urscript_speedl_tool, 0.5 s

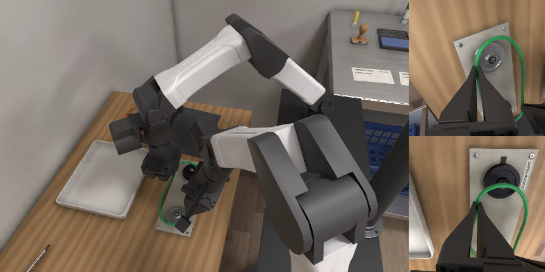R -94 656 501, 5 100 -8, 95 -8 -32, 4. L -54 654 362, -32 94 11, -86 -34 37, 4. Camera 707, -2 73 68, 100 3 0

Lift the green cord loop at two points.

speedl(in_tool([0.000, 0.000, 0.028, -0.01, 0.09, -0.02]), a=5) # right
rq_move(249) # right
speedl(in_tool([0.006, -0.017, 0.047, 0.00, 0.00, -0.01]), a=5) # left
rq_move(248) # left
